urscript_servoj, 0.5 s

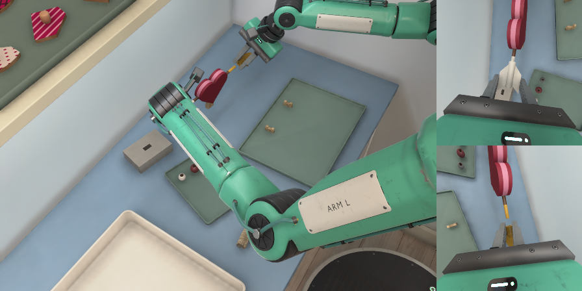R joints 21 19 -28 79 29 -56 114, 676 -181 182, 50 26 -83, 87 -12 48, 14. L joints 31 10 -33 63 45 -55 93, 708 66 183, 36 -48 -80, -88 11 -46, 45. Torso joints 945. Base. Camera 176 633 1033, 36 -50 -79, -83 -55 -3
servoj([0.3641, 0.3231, -0.4932, 1.3771, 0.5107, -0.9707, 1.9926]) # right
rq_move(222) # right
servoj([0.5419, 0.1685, -0.5720, 1.1012, 0.7812, -0.9602, 1.6209]) # left
rq_move(150) # left
set_torso([0.945])
set_base([0.000, 0.000, 0.0000])

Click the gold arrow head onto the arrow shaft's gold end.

servoj([0.3676, 0.3069, -0.4975, 1.3805, 0.4911, -0.9800, 2.0066]) # right
rq_move(255) # right
servoj([0.5410, 0.1690, -0.5702, 1.1019, 0.7859, -0.9596, 1.6183]) # left
rq_move(173) # left
set_base([0.000, 0.000, -0.0001])
